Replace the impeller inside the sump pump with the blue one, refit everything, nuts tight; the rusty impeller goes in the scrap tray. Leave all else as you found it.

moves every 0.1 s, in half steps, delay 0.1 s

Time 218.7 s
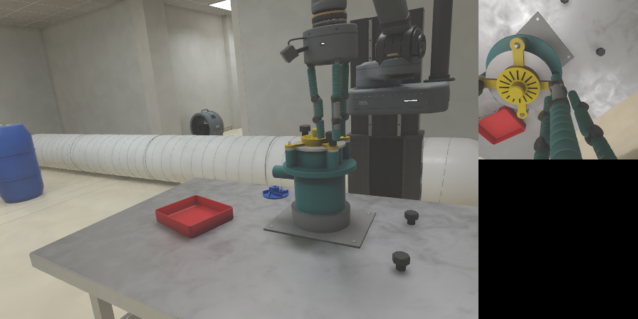C514 R545528406500600500586500450033e582429444

R500500500500480500500
R500500500500442500500
R500500500500402500500
R501500498498386499500
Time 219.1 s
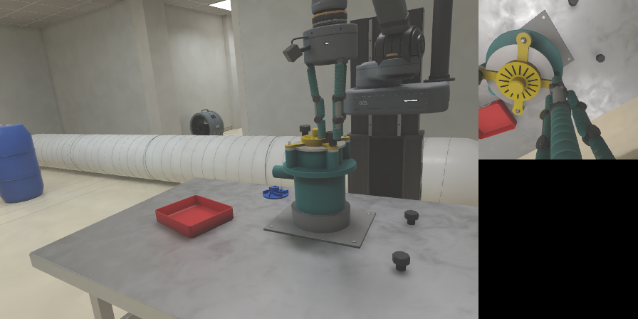C514 R545528406500600500595500470026e582429444

R501500498498382499500
R501500498498380499500
R501500498498382499500
R501500498498382499500
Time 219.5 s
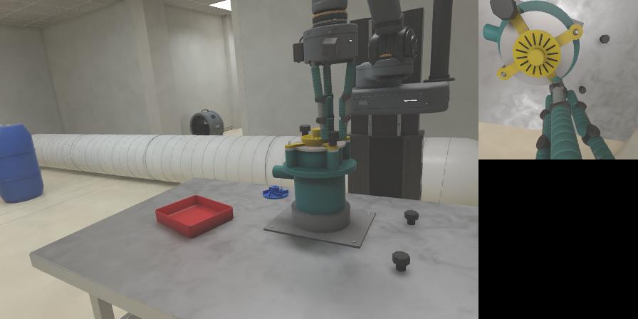C514 R545528406500600500584500554025e580428445

R501500498498382499500
R501500498499382497500
R501500498499382497500
R501500498499382497500
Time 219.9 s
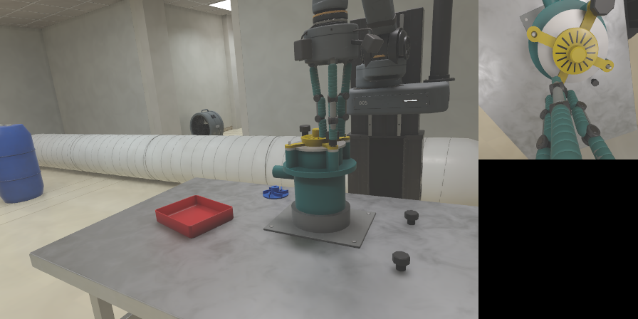C514 R545528406499600500509500600025e578427446

R501500498499382497500
R501500498499382497500
R501500498499382497500
R501500498501382498500
